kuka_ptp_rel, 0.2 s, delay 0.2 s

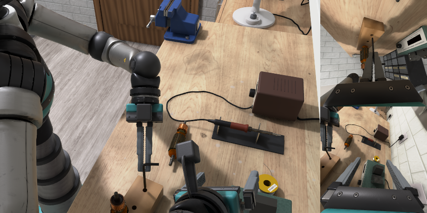R joints -34 60 72 97 112 -90 106, 304 -459 1112, 66 49 -57, 73 -58 36, 80. L joints 55 -7 -71 94 -102 66 151, 216 -298 995, -34 -71 -62, 90 -44 0, 4. Torso joints 268. Camera 80 -678 1560, 30 66 -69, 91 -43 -1

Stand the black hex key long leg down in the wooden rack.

L: PTP_REL {A1 -1.03, A2 0.39, A3 -0.70, A4 -0.57, A5 -0.36, A6 -0.81, A7 -1.23}
L: GRIP(0.4)
